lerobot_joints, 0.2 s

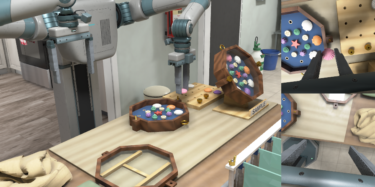R joints 112 69 -93 122 -74 101 -126, 463 -381 266, 0 0 -100, 0 -100 0, 128. L joints 106 20 -115 101 -78 69 75, 585 63 112, -1 1 -100, -1 100 1, 37. Torso joints 653. Base. Camera 1359 -962 566, -66 66 -34, 72 69 -5
{"right_j1.pos": 112.0, "right_j2.pos": 69.0, "right_j3.pos": -93.0, "right_j4.pos": 122.0, "right_j5.pos": -74.0, "right_j6.pos": 100.6, "right_j7.pos": -125.7, "right_grip.pos": 100, "left_j1.pos": 105.9, "left_j2.pos": 20.1, "left_j3.pos": -114.9, "left_j4.pos": 100.8, "left_j5.pos": -77.9, "left_j6.pos": 69.4, "left_j7.pos": 75.4, "left_grip.pos": 29, "t1.pos": 653.4, "forward.pos": 0.0, "left.pos": 0.0, "turn_left.pos": 0.0}

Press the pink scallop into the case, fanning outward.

{"right_j1.pos": 112.1, "right_j2.pos": 69.0, "right_j3.pos": -93.0, "right_j4.pos": 122.0, "right_j5.pos": -74.0, "right_j6.pos": 100.6, "right_j7.pos": -125.7, "right_grip.pos": 100, "left_j1.pos": 103.4, "left_j2.pos": 11.5, "left_j3.pos": -112.8, "left_j4.pos": 90.1, "left_j5.pos": -76.3, "left_j6.pos": 70.5, "left_j7.pos": 74.4, "left_grip.pos": 21, "t1.pos": 653.3, "forward.pos": 0.1, "left.pos": -0.1, "turn_left.pos": 0.0}
